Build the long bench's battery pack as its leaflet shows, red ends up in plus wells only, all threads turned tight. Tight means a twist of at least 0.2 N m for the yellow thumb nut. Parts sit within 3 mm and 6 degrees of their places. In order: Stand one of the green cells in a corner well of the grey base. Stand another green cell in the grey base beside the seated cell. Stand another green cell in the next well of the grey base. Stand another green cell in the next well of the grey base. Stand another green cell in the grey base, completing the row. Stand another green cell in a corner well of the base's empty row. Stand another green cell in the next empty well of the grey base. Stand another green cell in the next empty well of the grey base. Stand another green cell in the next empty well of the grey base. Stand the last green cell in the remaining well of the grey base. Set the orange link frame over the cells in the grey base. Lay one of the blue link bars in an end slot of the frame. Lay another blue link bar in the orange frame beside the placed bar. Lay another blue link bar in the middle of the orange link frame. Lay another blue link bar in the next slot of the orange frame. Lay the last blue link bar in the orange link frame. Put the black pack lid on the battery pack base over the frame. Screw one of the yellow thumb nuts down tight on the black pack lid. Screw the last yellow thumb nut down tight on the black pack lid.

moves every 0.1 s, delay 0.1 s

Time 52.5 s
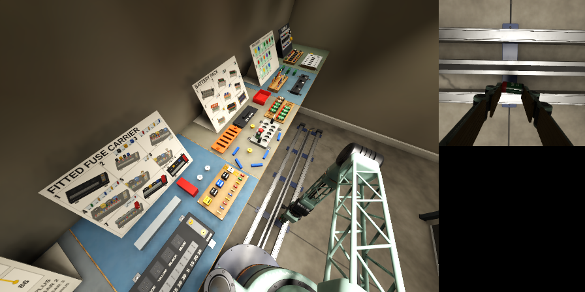C554 R639834311500600500567500574049e654633330

R515475528500505500500
R515473529500505500500
R515471529500505500500
R515470530500506500500
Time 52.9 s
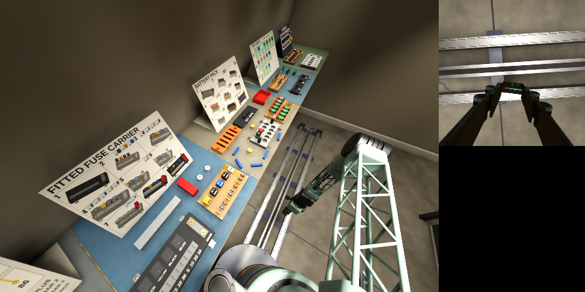C554 R646823324500600500573500568049e653619334

R514468531501506500500
R514467531500506500500
R514465530500506500500
R513463531500506500500
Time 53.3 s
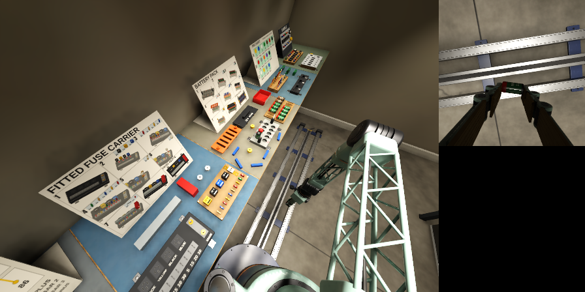C554 R652809337500600500579500561049e651604337

R512461532500506500500
R511459532500507500500
R511458531500507500500
R511457530500506500500
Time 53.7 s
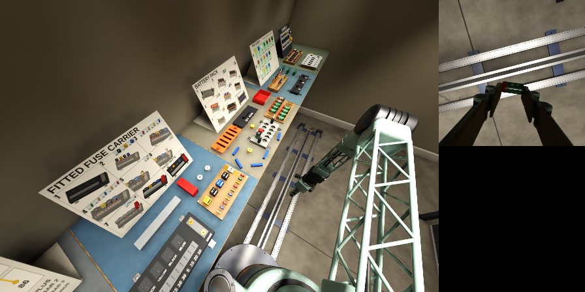C554 R657791351500600500585500553049e648587339

R509456529500506500500
R508453530500507500500
R507453529500507500500
R506452527500507501500
